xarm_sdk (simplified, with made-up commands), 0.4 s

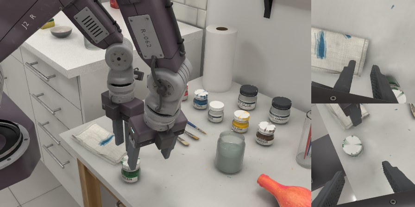R 378 -227 112, 8 33 -94, 98 -22 0, 75. L 411 -79 53, 0 0 -100, 13 -99 0, 31. Camera -14 -720 624, 55 66 -50, 77 -64 0
right.set_servo_cartesian([377.9, -226.6, 111.5, 179.8, -20.1, 77.6])
right.set_gripper_position(579)
left.set_servo_cartesian([410.9, -79.4, 52.9, 180.0, 0.0, 7.4])
left.set_gripper_position(241)

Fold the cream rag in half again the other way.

right.set_servo_cartesian([378.0, -226.5, 111.5, 179.9, -20.1, 77.6])
left.set_servo_cartesian([412.8, -69.1, 19.1, 180.0, 0.1, 8.1])
